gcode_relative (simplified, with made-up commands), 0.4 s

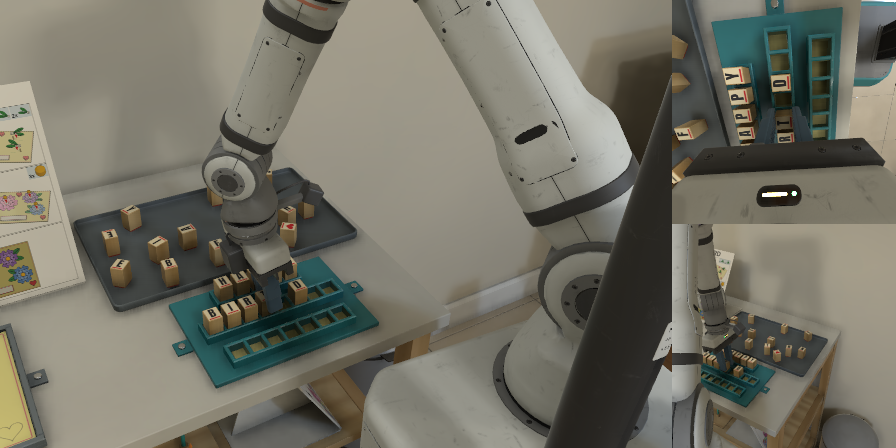R 403 219 42, 1 -17 -99, -100 -9 1, 23. Base. Camera -284 480 670, 73 -38 -57, -43 -90 5

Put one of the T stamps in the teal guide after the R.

G91 G1 X0.2 Y-0.2 Z-1.9 A0.3 B0.0 C0.0 S33.8
